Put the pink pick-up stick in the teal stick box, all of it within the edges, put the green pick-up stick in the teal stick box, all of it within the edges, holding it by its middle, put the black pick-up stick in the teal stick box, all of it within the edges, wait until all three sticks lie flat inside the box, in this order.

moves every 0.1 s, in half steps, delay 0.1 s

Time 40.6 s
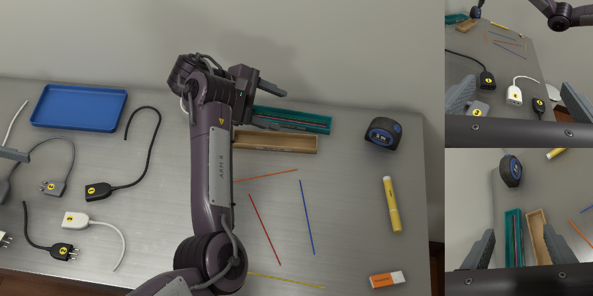C556 R513695403577563507477538410062e480672313 L377696369597513478483469406110e267664320

R500498496500500500527
hold
hold
hold
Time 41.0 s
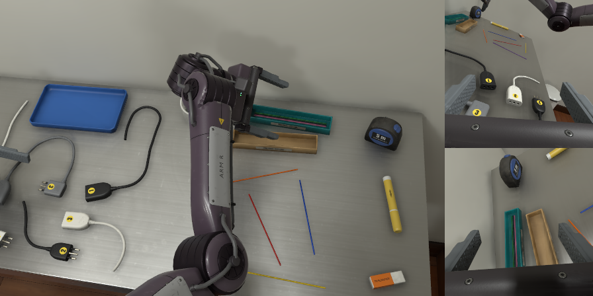C556 R513695403577563507477538410108e480673313 L377696369597513478483469406110e267664320

hold
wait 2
R500498500
hold
hold
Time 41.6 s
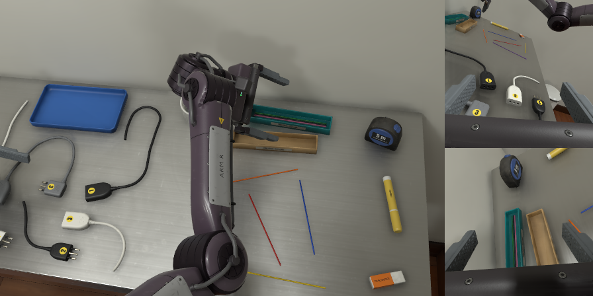C556 R513695403577563507477538410110e480672313 L377696369597513478483469406110e267664320

hold
hold
hold
hold
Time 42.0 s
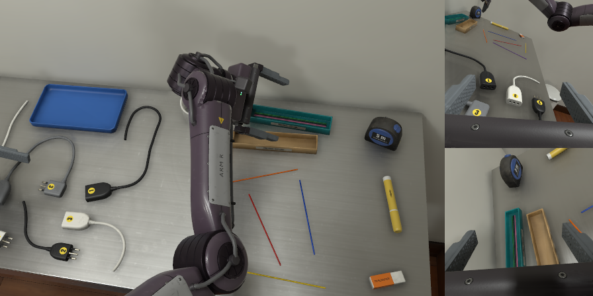C556 R513695403577563507477538410110e480672313 L377696369597513478483469406110e267664320

hold
hold
hold
hold
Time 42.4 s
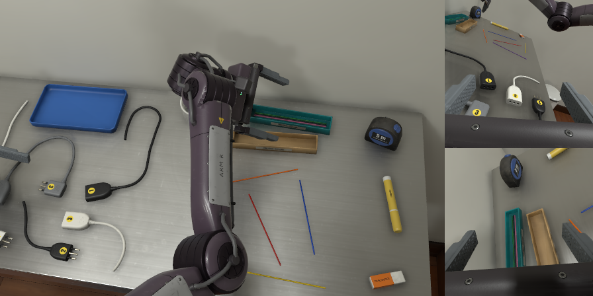C556 R513695403577563507477538410110e480672313 L377696369597513478483469406110e267664320

hold
hold
hold
hold
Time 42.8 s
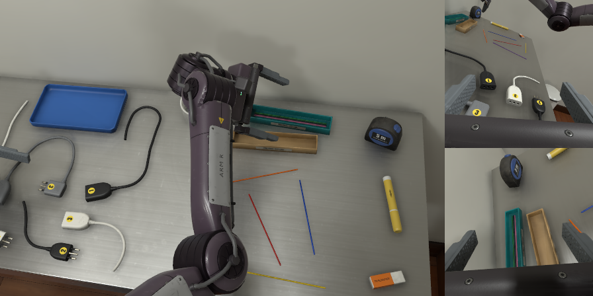C556 R513695403577563507477538410110e480672313 L377696369597513478483469406110e267664320

hold
hold
hold
hold
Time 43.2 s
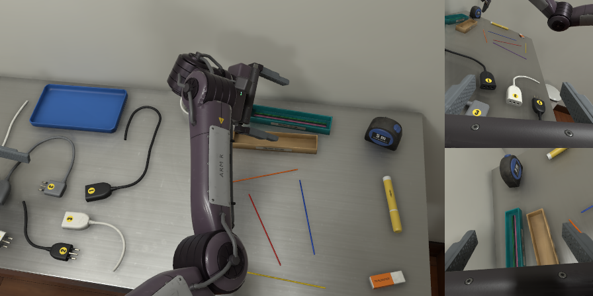C556 R513695403577563507477538410110e480672313 L377696369597513478483469406110e267664320

done
